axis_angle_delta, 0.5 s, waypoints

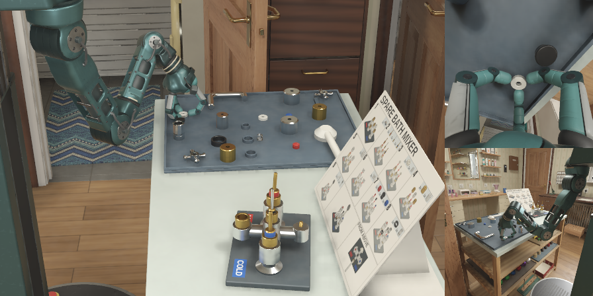R 359 293 7, 5 1 -100, -100 7 -5, 29, tips 0 -23 136, 20 12 136, -19 11 137. Base. Camera 382 -1628 956, 4 87 -48, 100 -5 -1

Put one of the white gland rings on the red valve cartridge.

position: 0.0 0.0 -0.1; rotation: -0.23 -0.72 0.65 0.1; gripper: 0.8; thumb: 0.0 0.3 0.0; index: -0.4 -0.2 0.0; middle: 0.5 -0.3 -0.2
base: 0.0 0.0 0.0
